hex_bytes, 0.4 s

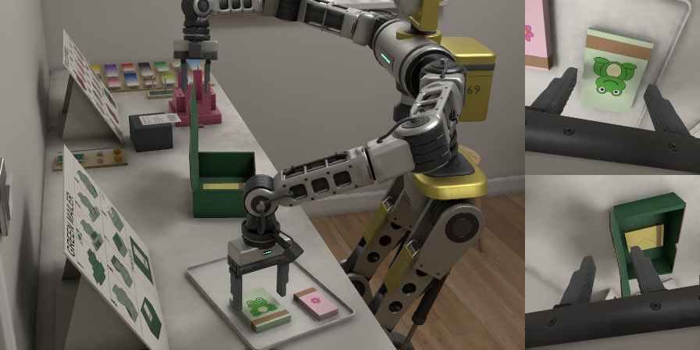R -167 553 1722, -1 96 -27, 100 3 4, 44. L 5 748 1073, 0 100 0, -87 0 -49, 83. Base. Camera 792, 1 42 91, 100 -1 0

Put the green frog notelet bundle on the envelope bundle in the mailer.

80080080080080080098A7FF7FF92680580280B3F9800800800
